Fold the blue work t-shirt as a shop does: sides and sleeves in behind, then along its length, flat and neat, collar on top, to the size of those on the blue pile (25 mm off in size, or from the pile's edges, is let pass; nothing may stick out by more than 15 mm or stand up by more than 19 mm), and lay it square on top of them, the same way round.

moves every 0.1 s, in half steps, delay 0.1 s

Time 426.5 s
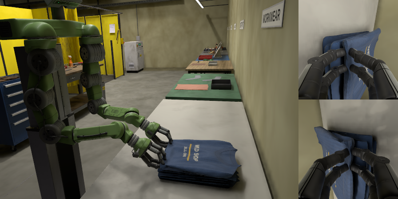C517 R509647479579557480444582514000t518498646i518514646m482511647r482494646e382608491 L521647526579557480556418486001t520506646i518488646m482492645r482510645e412609588

hold
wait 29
R496502501500502500500 L497500503
R492502502 L493498504500502498500
R487502505500500498500 L489496505
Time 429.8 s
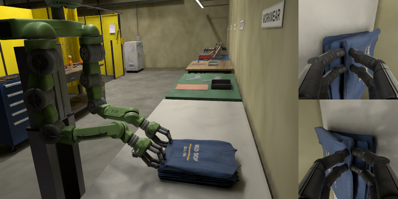C517 R509647479579557480445582514000t518498646i518514646m482511647r482494646e382608490 L521647526579557480556418486001t520506646i518488646m482492645r482510645e412609588

R483500506499500496500 L482496504499500496500
R477498505499500496500 L477496505
R473498506499500496500 L473496506499500494500
R469498509499500496500 L471496508499500494500
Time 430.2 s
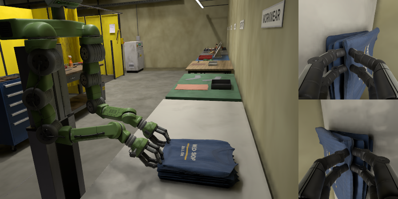C517 R505646480581555479446583514000t518498646i518514646m482511647r482494646e378608490 L517647527581556479554417486001t520506646i518488646m482492645r482510645e409609591

R470498511499500494500 L471498506499500494500
R471502508499500494500 L471500506499500494500
R473502508499500494500 L473502508499500494500
R475504508 L477504507499500496500
